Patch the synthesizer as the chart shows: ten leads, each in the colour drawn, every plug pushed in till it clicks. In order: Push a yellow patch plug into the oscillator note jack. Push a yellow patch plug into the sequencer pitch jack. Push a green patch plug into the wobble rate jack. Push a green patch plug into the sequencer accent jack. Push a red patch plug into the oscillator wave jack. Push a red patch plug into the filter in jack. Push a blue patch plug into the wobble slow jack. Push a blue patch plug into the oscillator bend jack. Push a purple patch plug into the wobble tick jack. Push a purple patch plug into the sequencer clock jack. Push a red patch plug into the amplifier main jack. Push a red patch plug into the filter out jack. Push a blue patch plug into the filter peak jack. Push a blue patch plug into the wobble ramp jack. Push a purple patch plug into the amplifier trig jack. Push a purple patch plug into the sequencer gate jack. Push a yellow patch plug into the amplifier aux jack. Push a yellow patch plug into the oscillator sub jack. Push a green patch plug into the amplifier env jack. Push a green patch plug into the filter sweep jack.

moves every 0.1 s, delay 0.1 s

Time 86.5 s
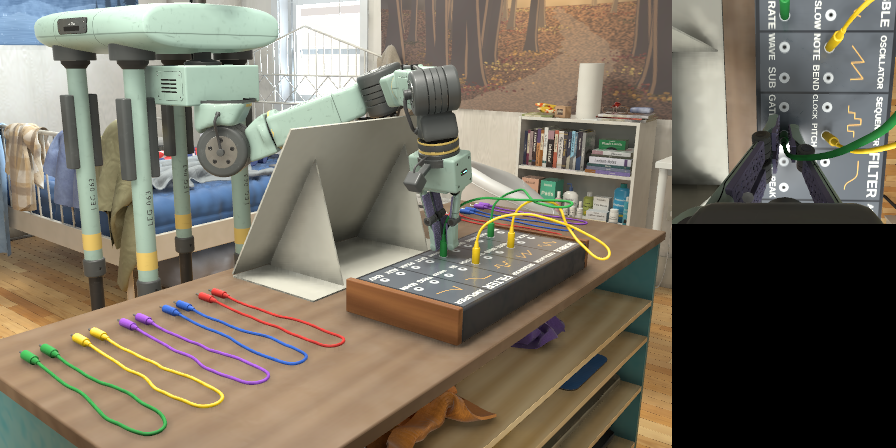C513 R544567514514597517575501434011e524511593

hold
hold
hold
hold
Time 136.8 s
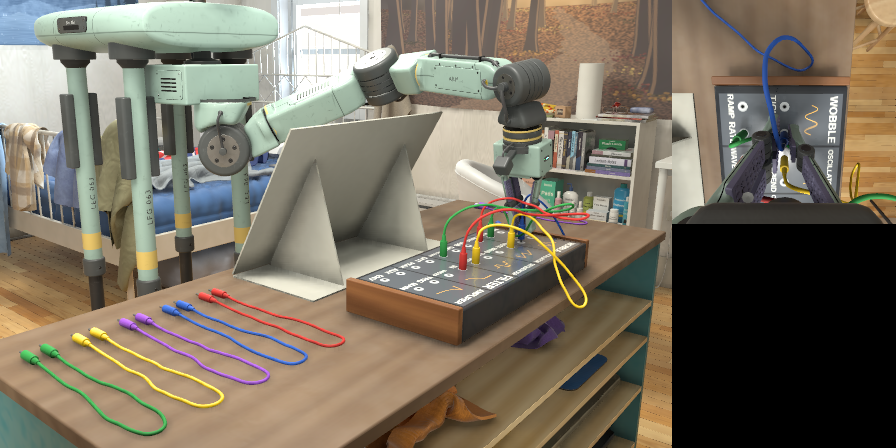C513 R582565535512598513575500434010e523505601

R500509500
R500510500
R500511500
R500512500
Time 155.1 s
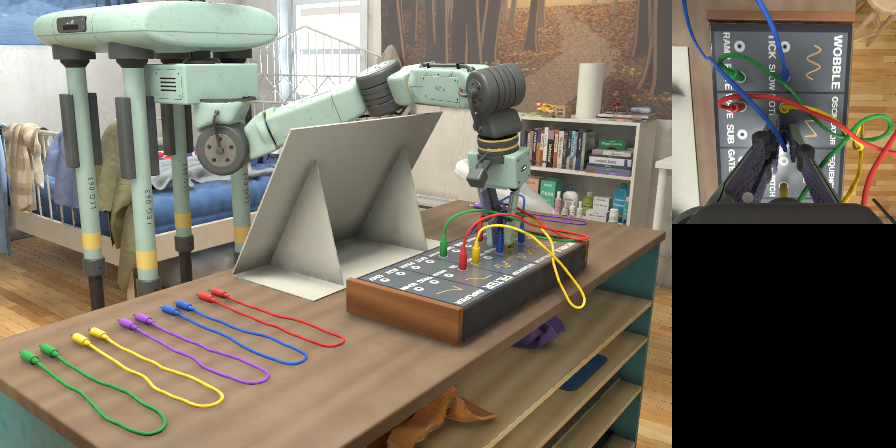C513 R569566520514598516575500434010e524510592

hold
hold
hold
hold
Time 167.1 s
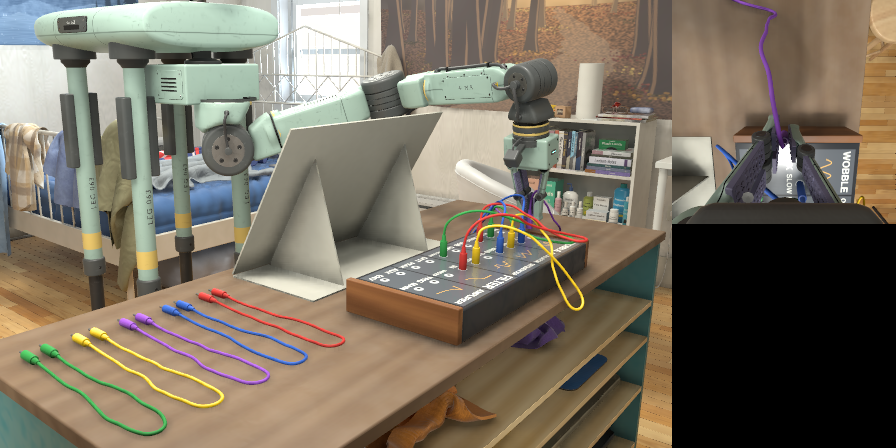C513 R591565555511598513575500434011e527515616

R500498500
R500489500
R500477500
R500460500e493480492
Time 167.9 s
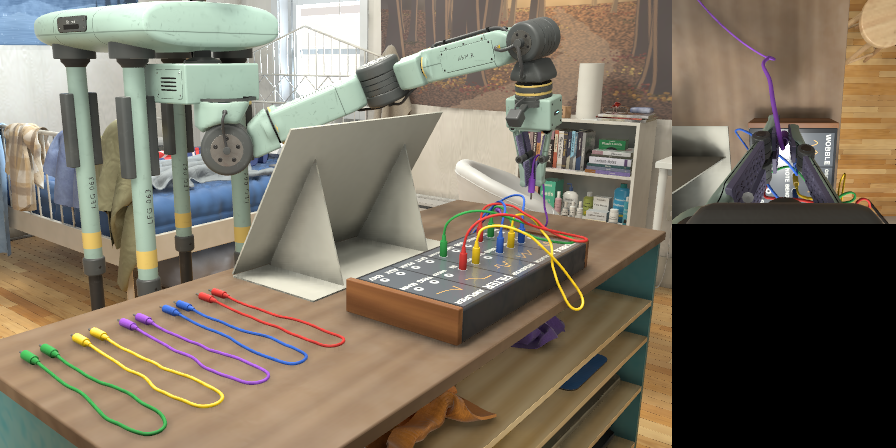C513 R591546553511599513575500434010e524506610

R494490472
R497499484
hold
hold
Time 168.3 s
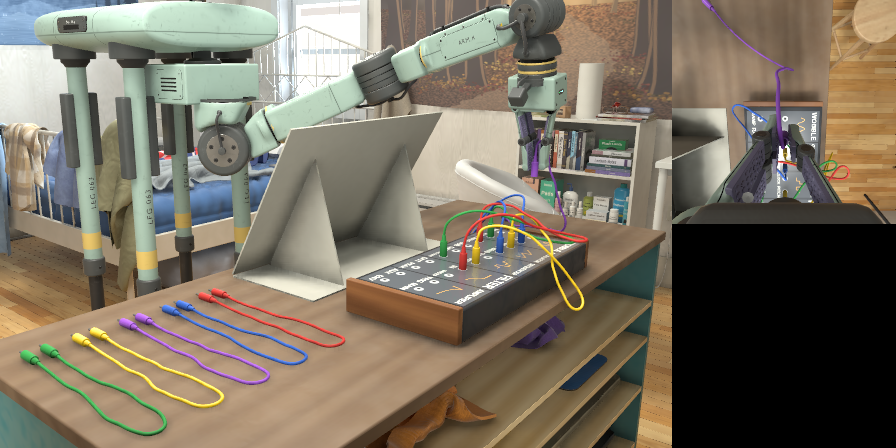C513 R588539542511598514575501434010e522504597

hold
hold
hold
R501504498500501499500
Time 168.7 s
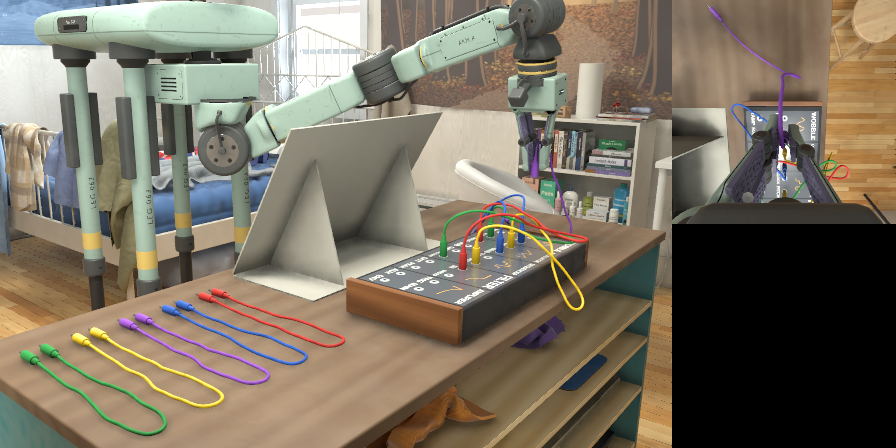C513 R588539542511598513575500434010e522504597

R501514496e499497504
R502526495500501499500e498495506
R502536498e498494508
R501541501e498495509
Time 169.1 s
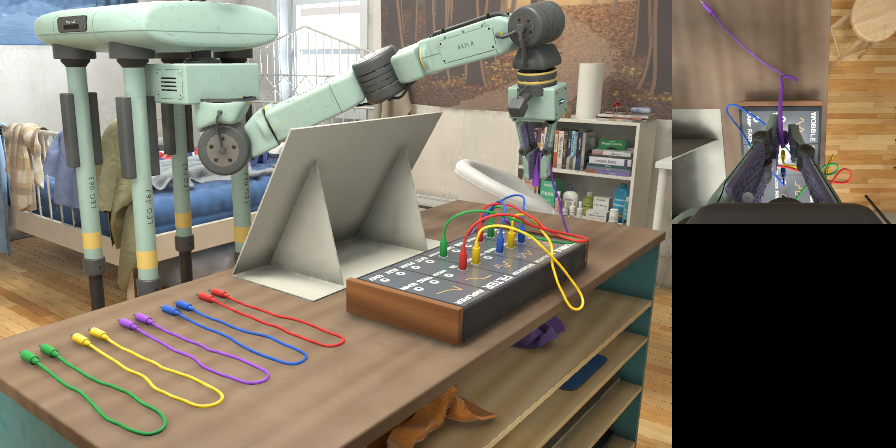C513 R589544541513598514574500433010e522503598

R500537504499499501500e498495509
R499526505499498501500e499496506
R499512503
hold
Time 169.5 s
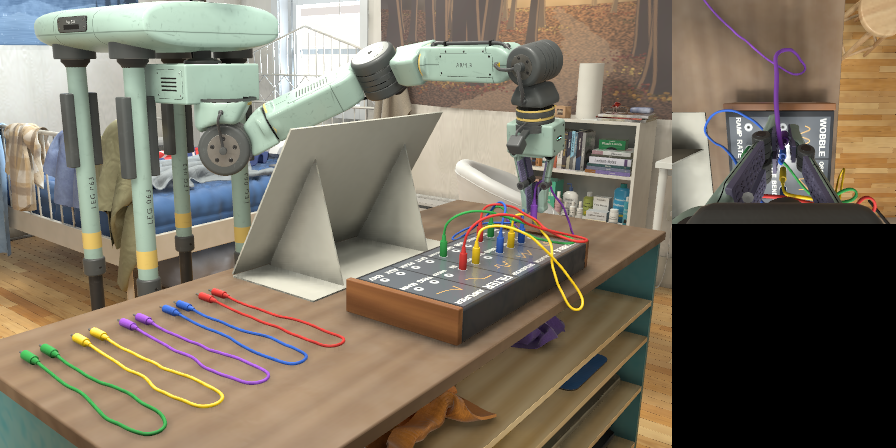C513 R589559542512598513575500434010e522501601

R500500500
hold
hold
R500502500
R500505500
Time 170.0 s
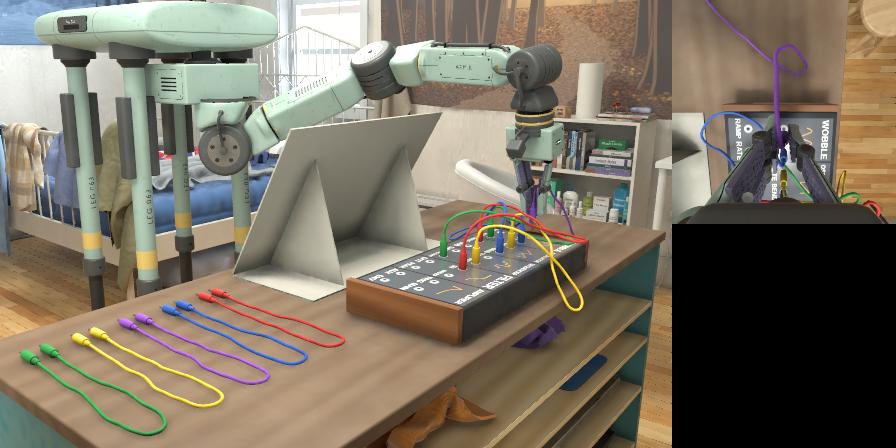C513 R589559542512598513575500434010e522501602

R500505500
Re503505501
hold
hold
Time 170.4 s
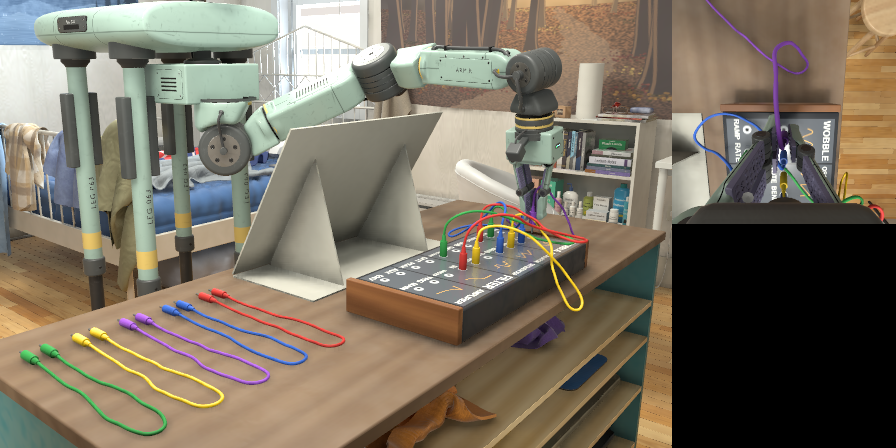C513 R589561542511598513575500434010e522502602

hold
hold
R499503500
R499505500
R500507500
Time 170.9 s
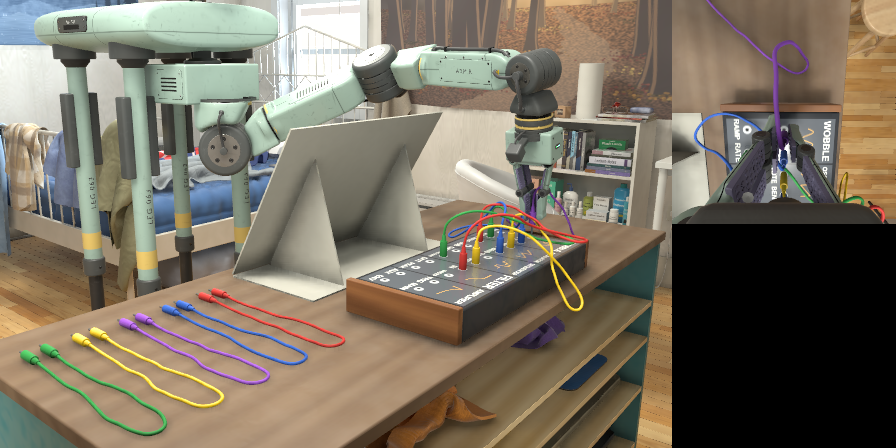C513 R589561542512598513575500434010e522503603

R500508500
R500508500
R500507500
R500508500
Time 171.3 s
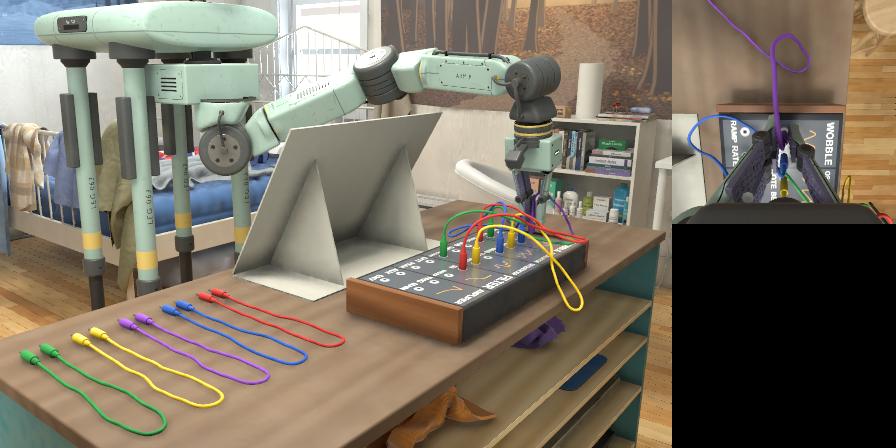C513 R589564542512598513575500434010e523504603

R500509500
R500509500
R500509500
R500510500
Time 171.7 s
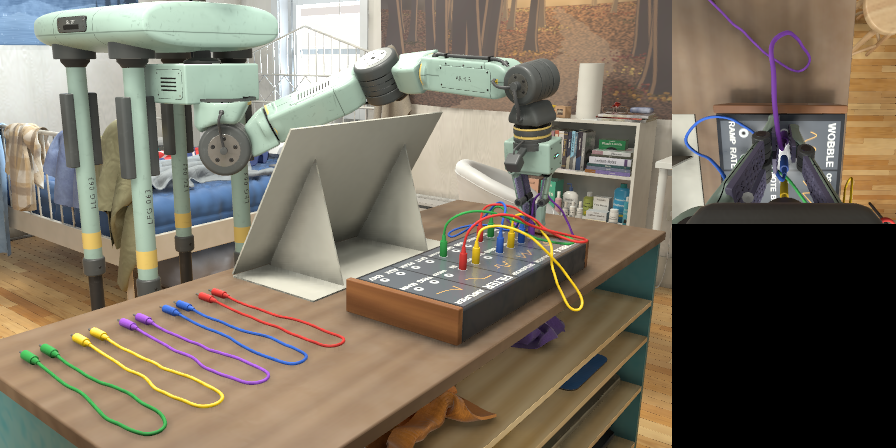C513 R589565542512598513575499434010e523505604

R500511500
R500511500
R500510500
R500510500
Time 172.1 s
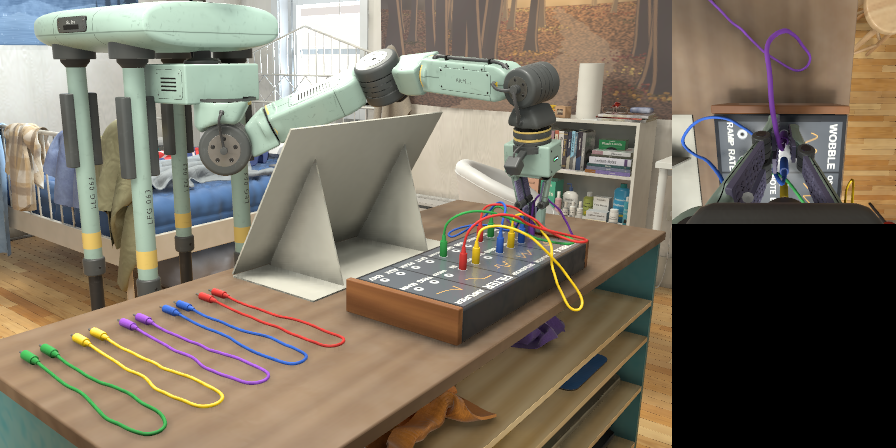C513 R589567542512598513575499434010e524505604

R500511500
R500512500
R500513500
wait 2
R501505500
R500507500501501501531e503506501
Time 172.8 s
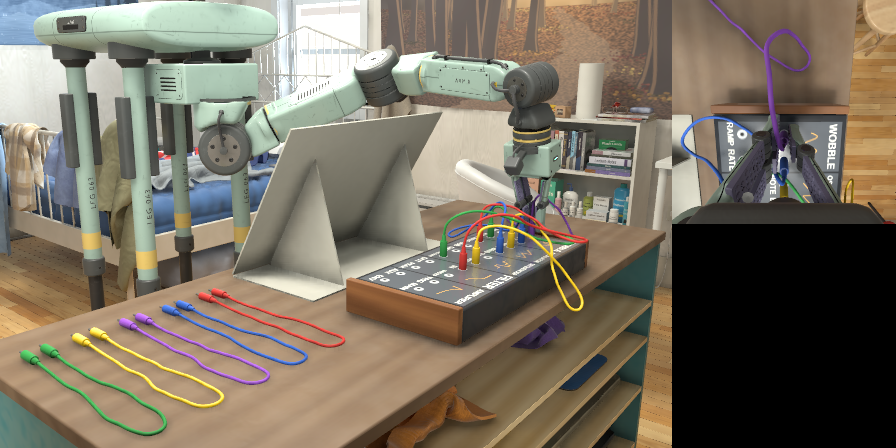C513 R589567542512598512575499434010e524505604

hold
hold
hold
R500500500
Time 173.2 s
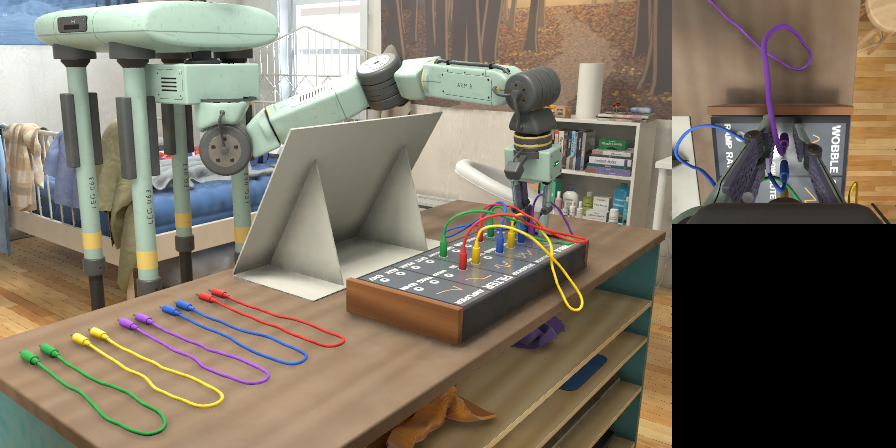C513 R589568542511598513575500434027e524507604

hold
hold
hold
R500498500
R503491503e501502501
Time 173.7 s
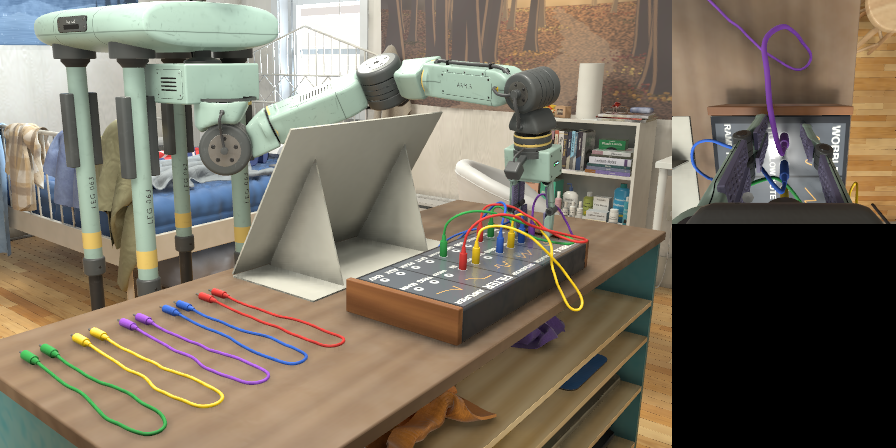C513 R589569542512598513575500434042e524507604

R506480506e501503501
R505464506
R502452502
R499446498
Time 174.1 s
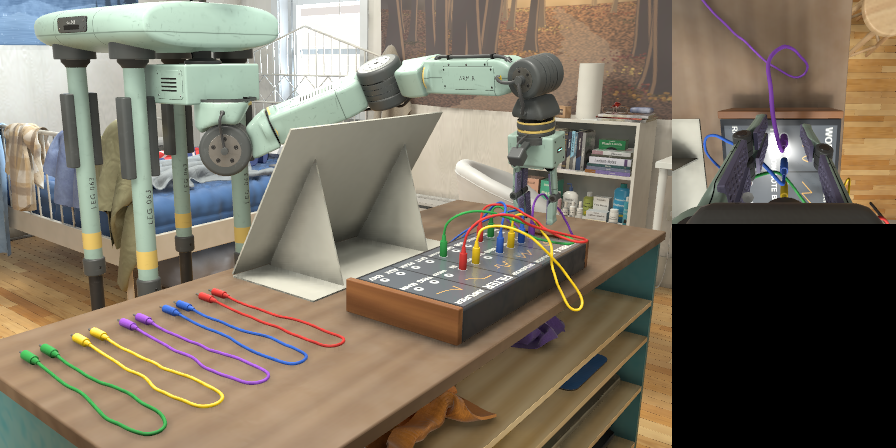C513 R590561544511598513575500434042e524507604

R499447497
R499458498e491486481
R499471499e493489484
R500485499e496494491
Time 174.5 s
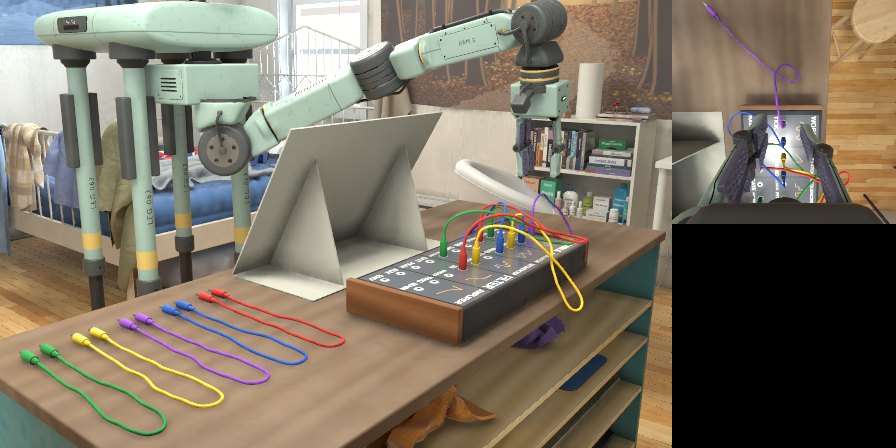C513 R590540543511599513575500433042e521501598

hold
hold
R500501501
hold
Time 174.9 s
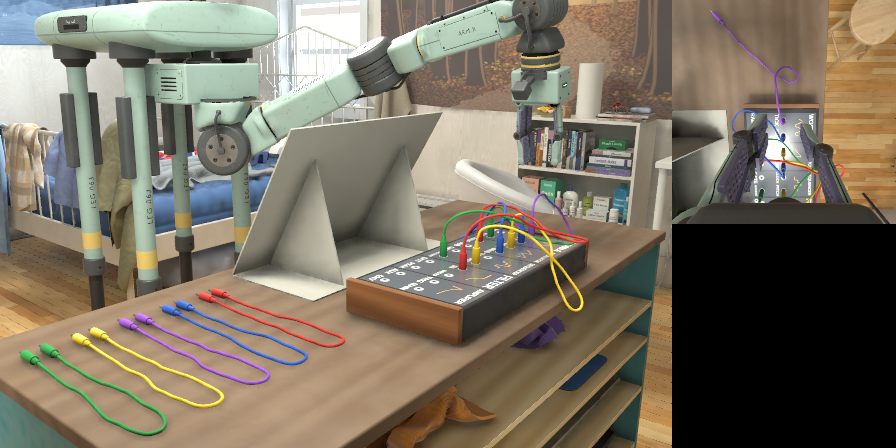C513 R590536543512598513575500433042e520499595

hold
R500494499496504501500
R500488500492510502476
R500482505488518503500
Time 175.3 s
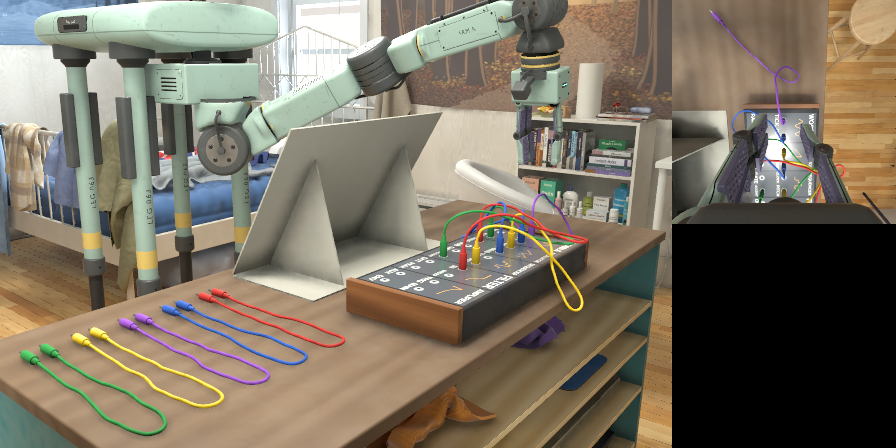C513 R590535543511599511573499432042e520499596

R500480512487525504500
R500485526491532503500
R499493538497536500500e498497542
R499499546501538498500e495498546
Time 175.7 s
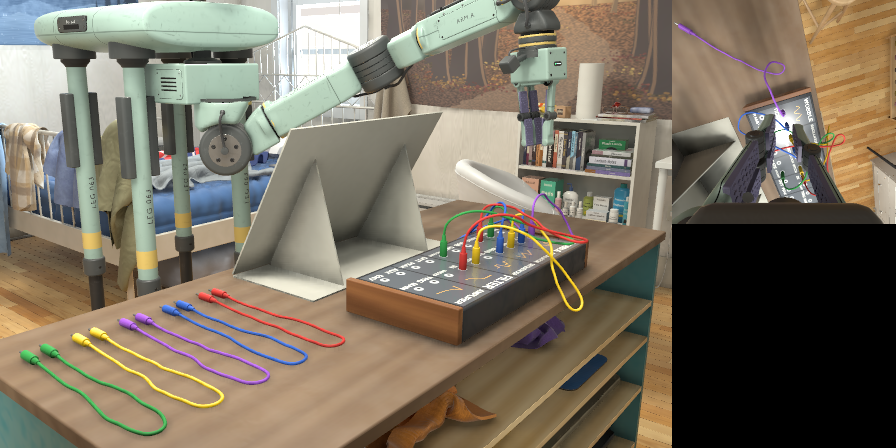C513 R590528548507599493548490413018e520498607

R499501549503538497500e495500544
R500505548503538498500e496504539
R502510548503539498500e496507537
R505515545503538499500e497511531
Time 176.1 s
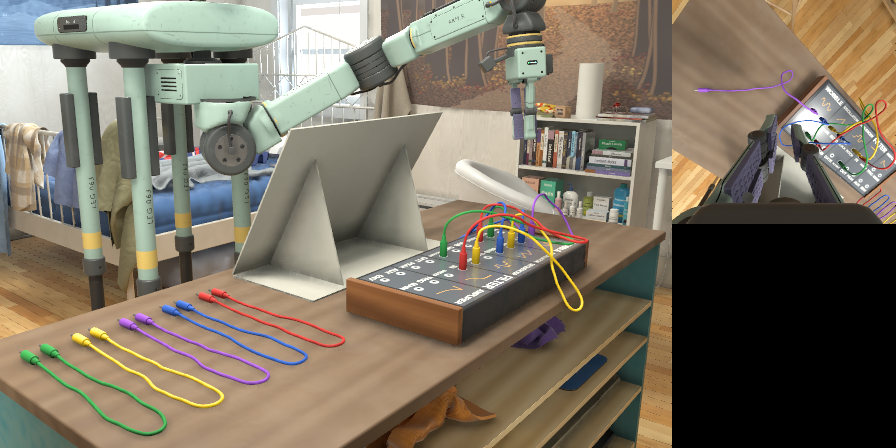C513 R590528568507599492495492400018e518498625

R507519543504538499500e499514526
R508523540504538500500e501516521
R509527539504538500500e502518519
R511530538504538501500e503519514
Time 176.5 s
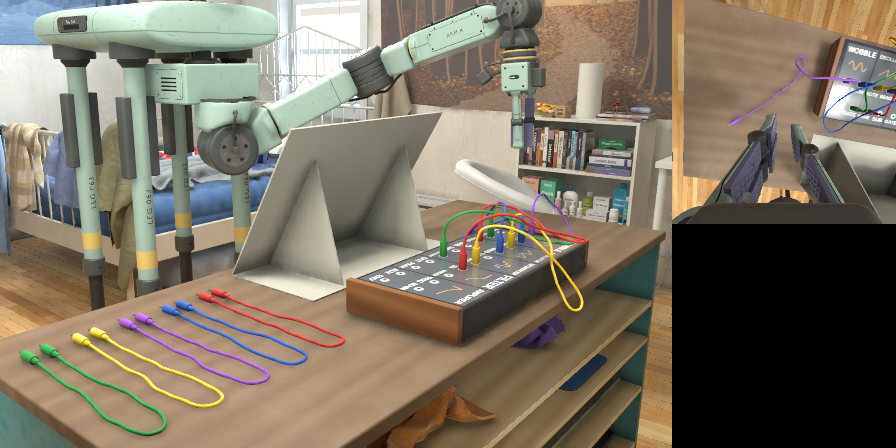C513 R592536585505600493445497417018e518503637

R512531537504538501500e504519511
R512533537504539501500e503518511
R512534536504537501500e501518511
R510539531503533501500e502521511
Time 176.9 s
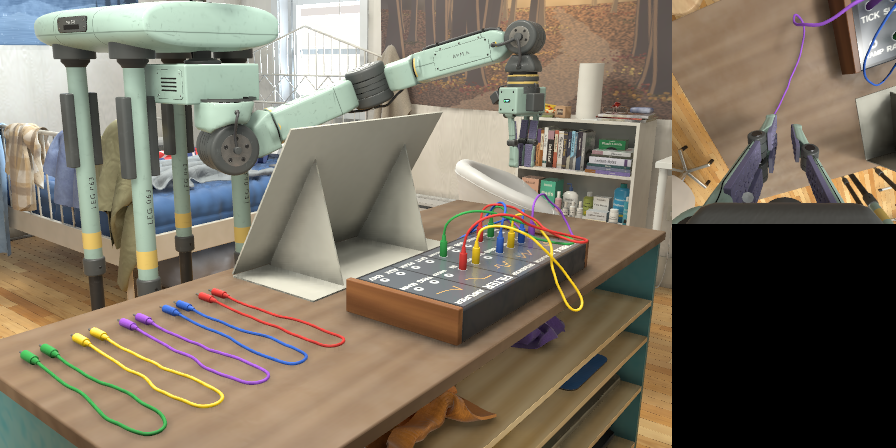C513 R597548601500600497410499457018e519511643

R508543524503527500500e502522512
R504539514502517500500e501519511
R502528506501508500500e500512507
R500515501e499506504
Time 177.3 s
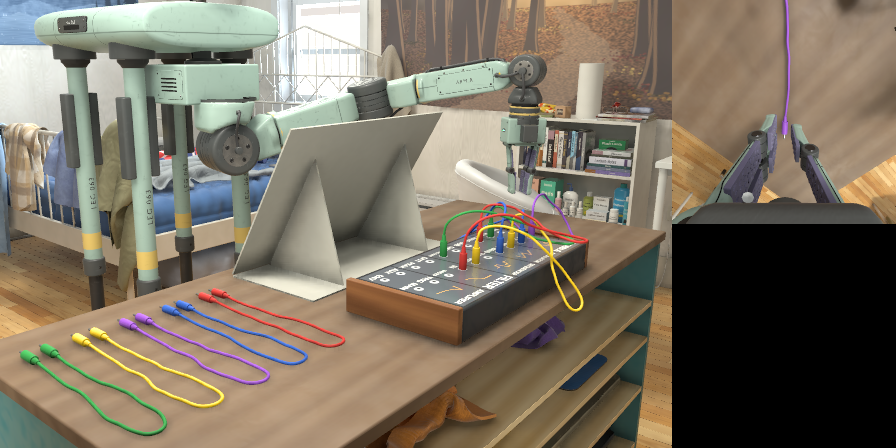C513 R600565611499600500400499494018e520519647

Re499502502
hold
hold
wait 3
R499507503
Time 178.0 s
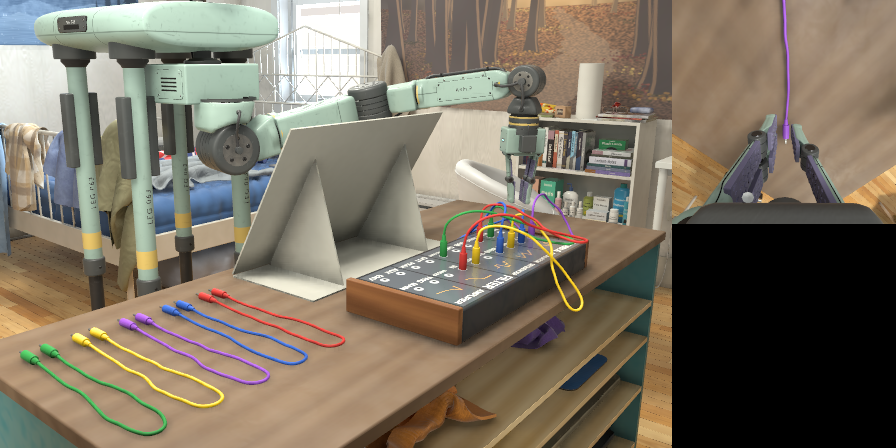C513 R600569611499600501400499496018e520521648

R498515507500500499500
R497521509
R497522508499500499500
R498522505
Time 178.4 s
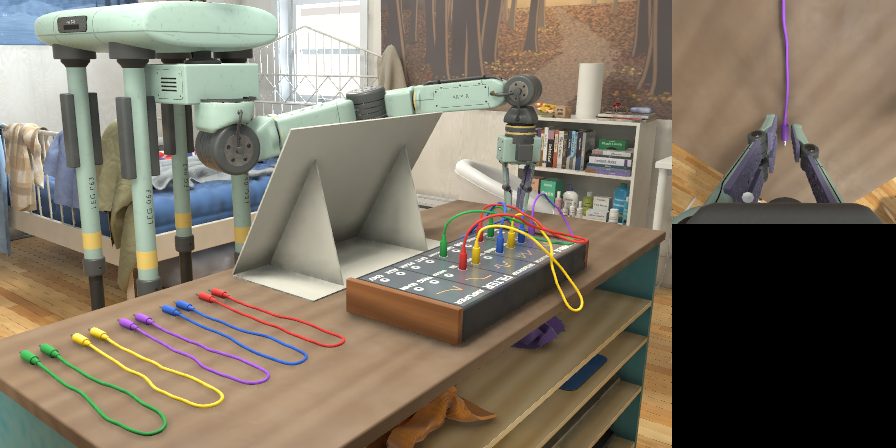C513 R599575614500600501400500496018e519524651

R499520503
R500514501
R500508501500500500492
hold
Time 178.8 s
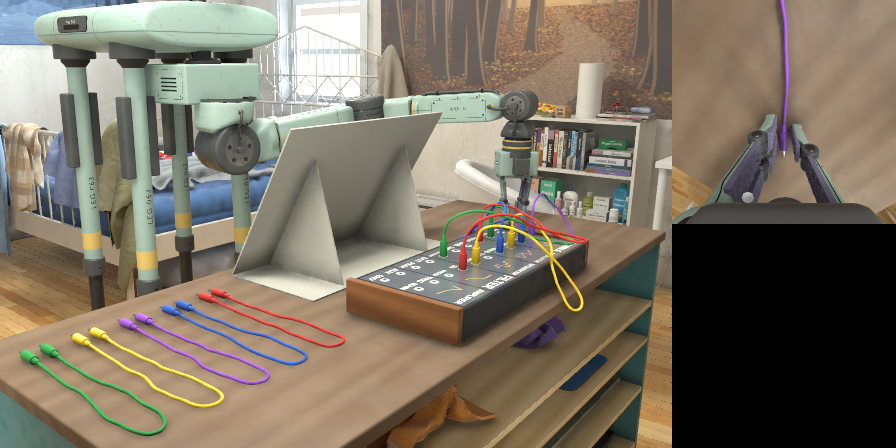C513 R599582615500600500400500496017e518528654

R500501500
hold
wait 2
R500499500
R500490500e500492498
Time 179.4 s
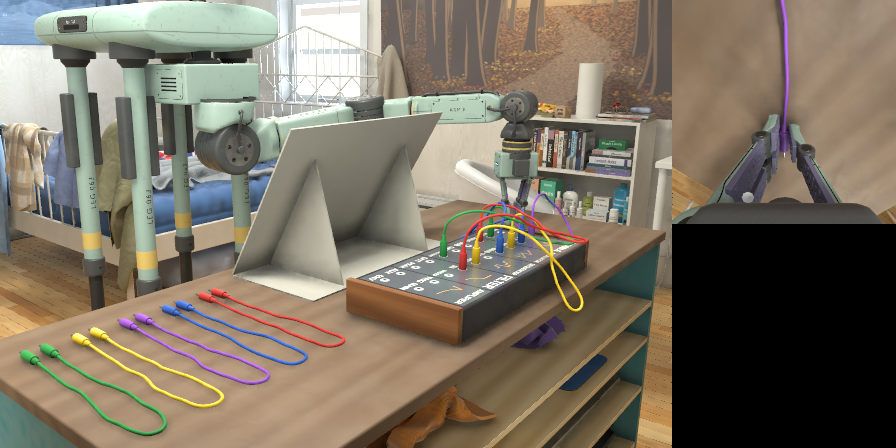C513 R599582615500600500400500496011e518529654

R500479500500498500500e499486497
R500468500499489500500e499483496
R500461500498478499500e498482497
R501460499498469499500e496480496
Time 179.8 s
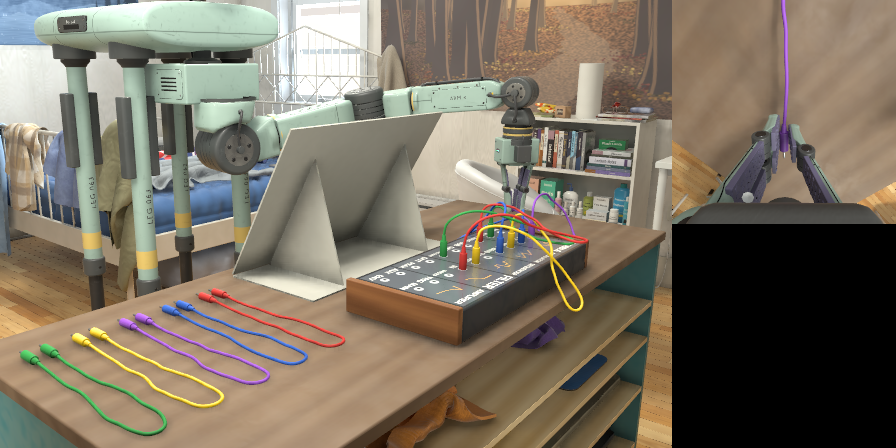C513 R599573615500600499401500486011e518524653

R500460498498465499500e498479494
R500466493498464499500e498481493
R500471487498462498500e498483493
R500479479499463498500e500486490
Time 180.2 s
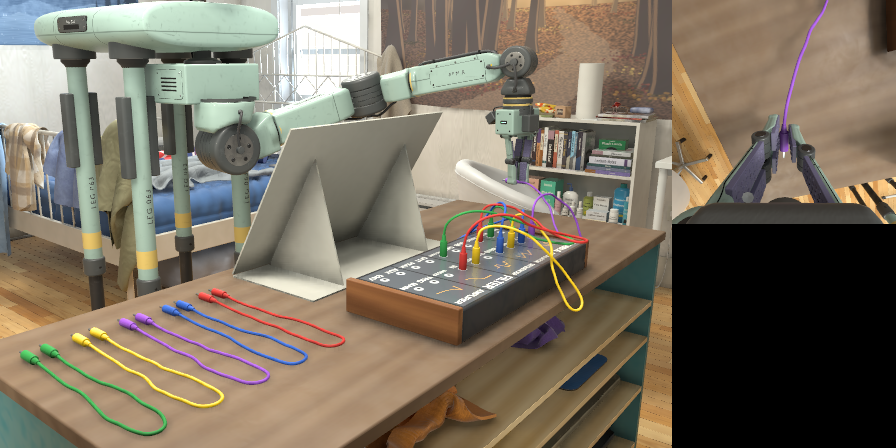C513 R599557613503600497420501440011e516516651

R500484473499463498500e502488488
R500490467499463497500e503489486
R499494464500463497500e504490483
R499496462500463497500e505490480
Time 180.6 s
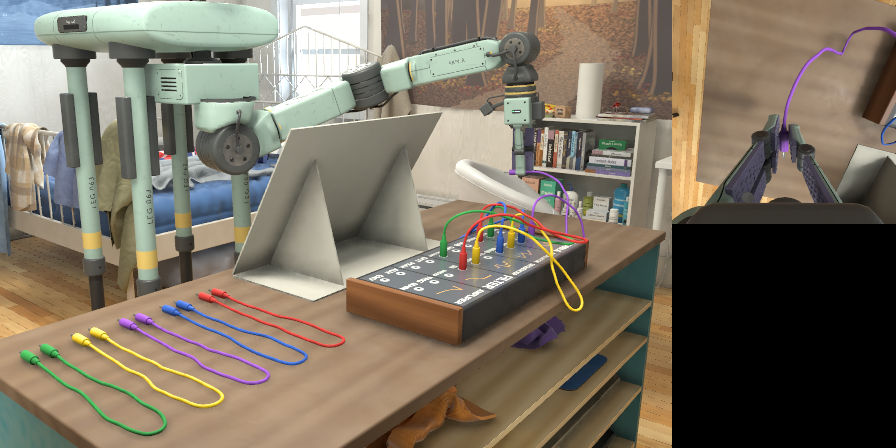C513 R599551602508600499460502408011e517511647

R499496460500463497500e506490476
R499496461499463497500e507491473
R500496462499463497500e507493471
R500495461500462496500e507493467
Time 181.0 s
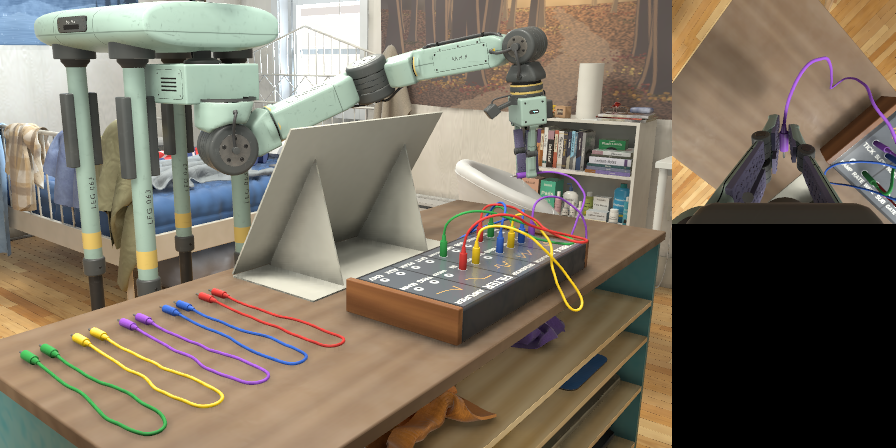C513 R598550586511599504512503401011e519507637

R499496462500464496500e508494465
R499497464500466497500e506496464
R499496467500468497500e505497464
R499497475500475498500e503499471
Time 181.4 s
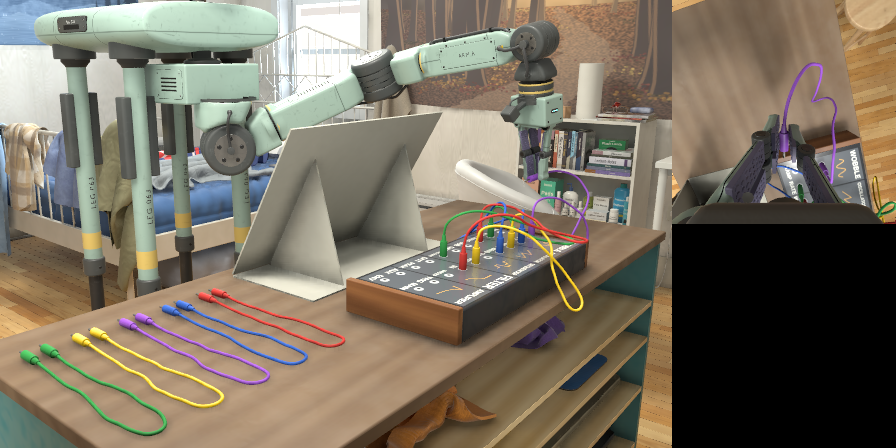C513 R598548571512599511558502419011e522504623

R499498482500482498500
R500499491500490499500
hold
hold
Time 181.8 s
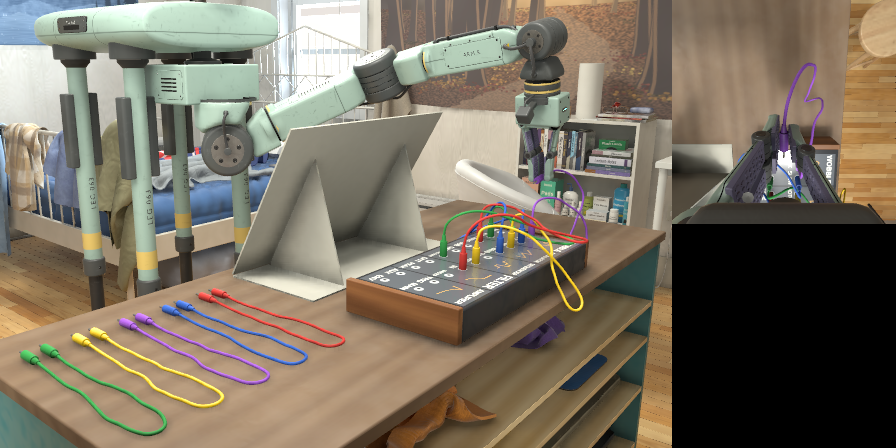C513 R598547564511598513575500434011e523504613

hold
R500513498
R499527495
R498543493
R498549493e506516508
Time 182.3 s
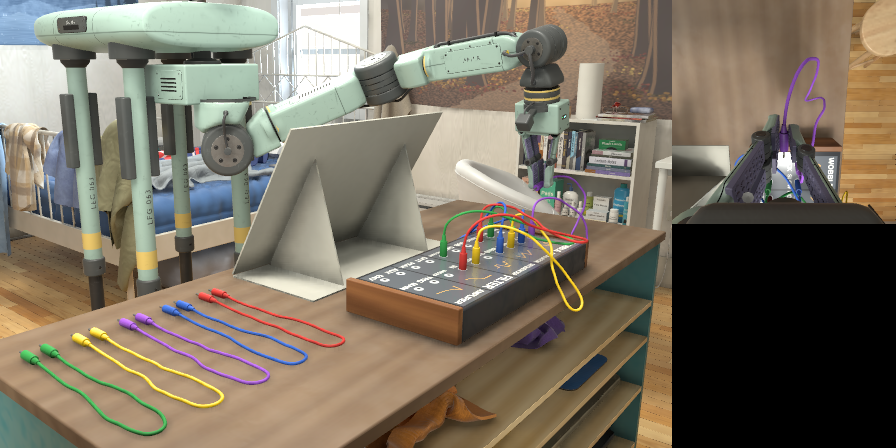C513 R598553563511598513575500434011e524507614

R497546494
R497534496
R496517496500500499500
R496506495
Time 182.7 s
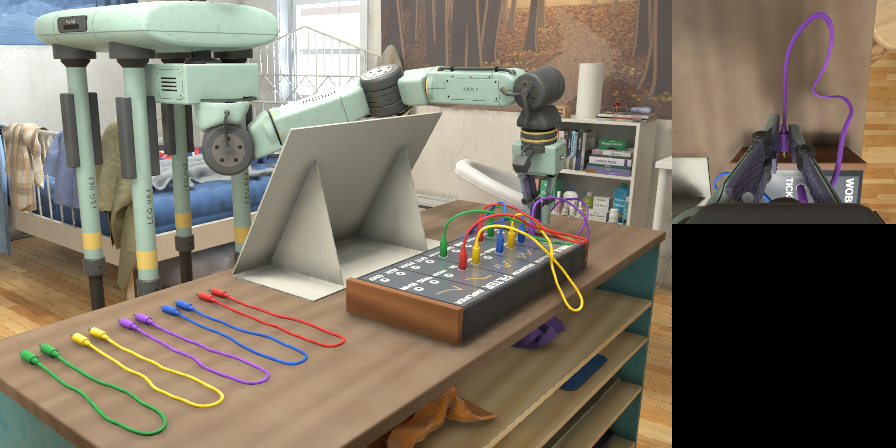C513 R597570561512598514575500434011e526513617

R497496495
R497493496
R497491496499500501500
R496491496
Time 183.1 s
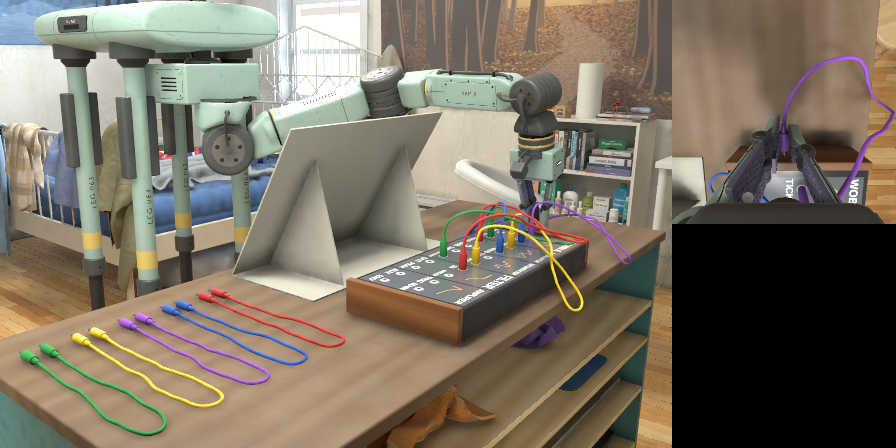C513 R596571560513598514575500434011e526513617

R496491495
R495492494
R494492493
R494494493
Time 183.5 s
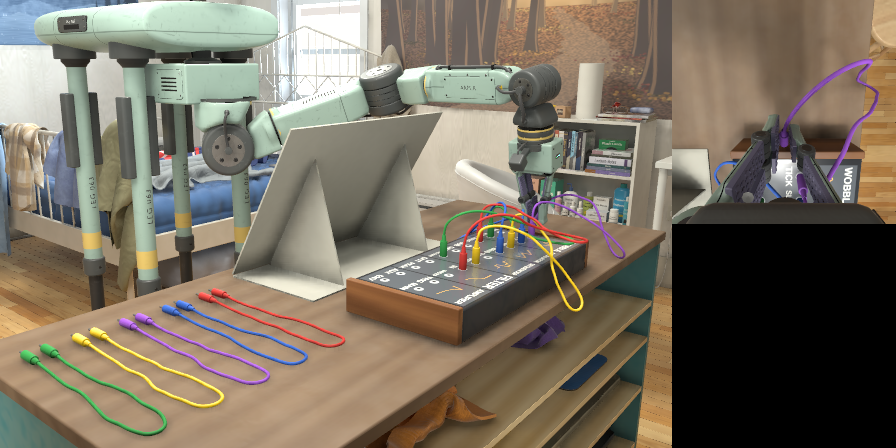C513 R594567558512598513575500434011e526511616

R493496492
R494497493500500500494
R496498495500500500494
R499499498500500500494
